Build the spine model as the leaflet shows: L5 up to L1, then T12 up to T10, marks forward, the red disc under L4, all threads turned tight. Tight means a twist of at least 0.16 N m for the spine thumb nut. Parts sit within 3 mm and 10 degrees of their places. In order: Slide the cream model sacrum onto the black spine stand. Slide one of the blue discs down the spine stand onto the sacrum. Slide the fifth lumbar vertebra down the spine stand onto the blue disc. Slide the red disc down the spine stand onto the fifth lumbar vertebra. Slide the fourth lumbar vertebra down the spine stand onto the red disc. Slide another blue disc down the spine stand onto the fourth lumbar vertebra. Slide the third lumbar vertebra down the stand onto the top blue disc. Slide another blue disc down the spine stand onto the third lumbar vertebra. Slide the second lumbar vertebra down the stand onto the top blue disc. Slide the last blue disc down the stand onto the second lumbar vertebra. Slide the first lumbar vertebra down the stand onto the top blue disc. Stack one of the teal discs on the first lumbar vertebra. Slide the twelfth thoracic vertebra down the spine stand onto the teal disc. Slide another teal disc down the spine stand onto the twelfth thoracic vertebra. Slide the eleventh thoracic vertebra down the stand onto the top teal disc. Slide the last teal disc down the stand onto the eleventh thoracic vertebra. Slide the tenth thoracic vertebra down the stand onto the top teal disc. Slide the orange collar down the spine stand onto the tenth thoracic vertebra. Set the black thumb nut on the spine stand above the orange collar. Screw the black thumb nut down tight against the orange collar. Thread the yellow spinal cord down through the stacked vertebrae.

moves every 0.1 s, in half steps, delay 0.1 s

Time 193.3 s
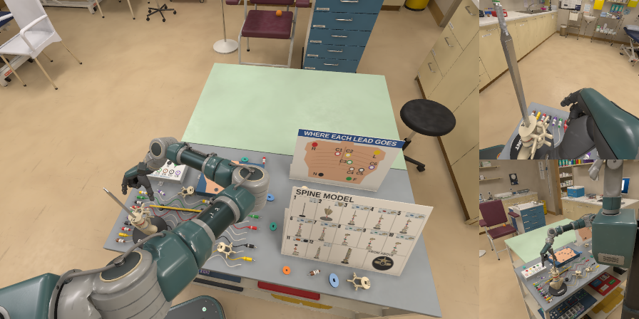C554 R400690348488587451403500524067t515492624i515604624m506544574r490540566l479539560e497638324

hold
hold
R509498493500496500500t500505501i500495501
R522498487500492500500t500510501i500489501
R543500479500486500500t500513501i500489500
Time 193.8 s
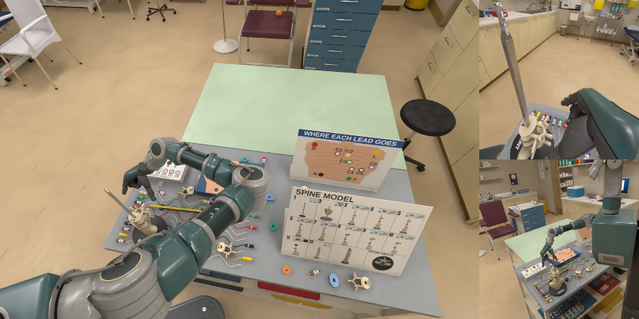C554 R400690348488587451403500523068t515490624i515601625m506544574r490540566l479539560e498638324

R561500473500480500500t500511498i500493498
R583500465500472500500t500509495i500495495
R599500458500466500500t500508500i500493500m500500499l500500499
R609500453501462498500t500499501i500499498m499500500l500500499e548468466
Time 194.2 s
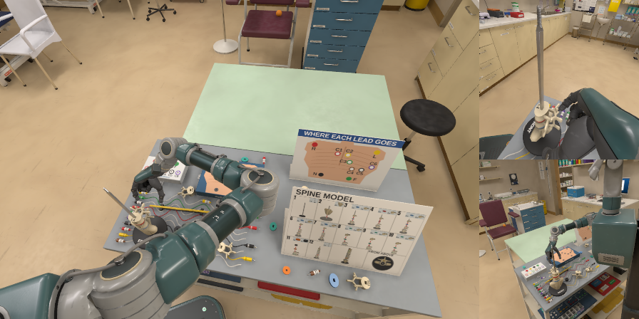C554 R413690343495587450400500510046t515505622i515588624m506544574r490540566l479539560e504636320

R613500450501462498500t500500497i500500497m500500501l500500501e546464465
R614500451500460500500t500505501i500495500m500500499r500500499l500500499e545464464
R615502449500460500500t500498500i500501498m501500500r500500501l500500501
R617502450501460498500t500500498i500501500
